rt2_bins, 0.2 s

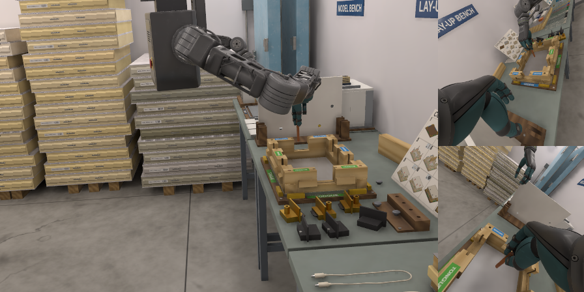R 461 -71 214, -1 0 -100, 18 98 0, 0, tips 14 39 124, 24 55 126, 6 53 125, -10 42 58. L 412 335 296, 0 0 -100, -64 77 0, 53, tips 15 -13 124, 23 -80 125, 6 -81 126, -10 -40 66. Base. Camera -177 -1660 657, 18 94 -30, 98 -21 -6

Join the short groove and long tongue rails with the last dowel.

0 112 163 128 127 127 161 255 128 128 128 128 128 128 128 128 128 128 128 128 128 128 128 128 128 128 116 128 128 128 128 128 128 128 128 128 128 128 128 128 128 128
